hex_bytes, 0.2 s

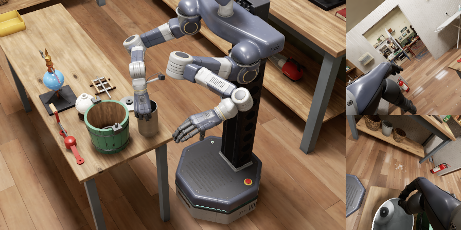R -150 1459 1460, 2 97 23, 13 22 -97, 0, tips 16 39 123, 21 51 125, 9 52 125, -12 45 120, -27 49 109. L 30 1205 1096, -44 88 -16, 83 47 32, 96, tips 15 12 123, 21 -106 124, 4 -106 125, -13 -107 122, -28 -104 102. Base. Camera 1606, -2 71 71, 100 2 0

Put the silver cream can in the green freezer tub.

8077E577B7FB80881BFFF7E579386080C84082E7F98208157F880C80B800800800800800800800800800000800800800800800800800800800800800800800800800800800800
